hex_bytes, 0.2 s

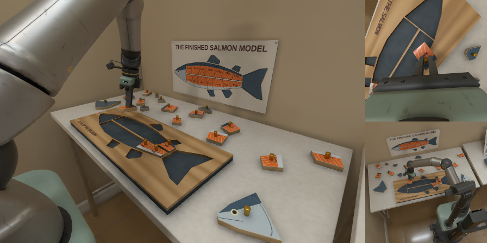R -242 252 760, -19 98 2, 7 0 100, 12. Base. Camera 1172, -1 42 91, 100 2 0

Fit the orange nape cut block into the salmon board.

9207EC86D86A8015DCFEC800800800
